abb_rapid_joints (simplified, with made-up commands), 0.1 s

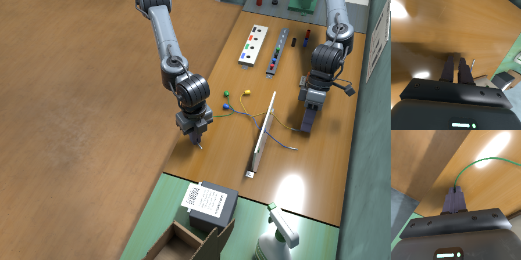R joints 6 1 -4 82 -24 -87 7, 456 -197 12, 0 0 -100, -34 94 0, 3. L joints 2 14 -18 88 -31 -53 -69, 487 139 24, 41 -24 -88, 75 -46 47, 16. Torso joints 786. Camera 1090 -288 888, -60 9 -79, 18 98 -3
T_ROB_R: MoveAbsJ [5.9,0.9,-3.8,81.5,-23.5,-87.2,7.4], v10, fine, tool0;
T_ROB_R: g_MoveTo 3.4;
T_ROB_L: MoveAbsJ [1.9,14.1,-17.9,88.3,-31.1,-52.5,-69.4], v10, fine, tool0;
T_ROB_L: g_MoveTo 15.6;
Set_torso [786.3];

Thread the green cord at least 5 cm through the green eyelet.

T_ROB_R: MoveAbsJ [6.0,0.4,-3.2,82.7,-24.6,-88.5,6.1], v50, fine, tool0;
T_ROB_R: g_MoveTo 0.4;
T_ROB_L: MoveAbsJ [2.1,13.3,-15.9,88.9,-34.6,-52.0,-68.2], v80, fine, tool0;
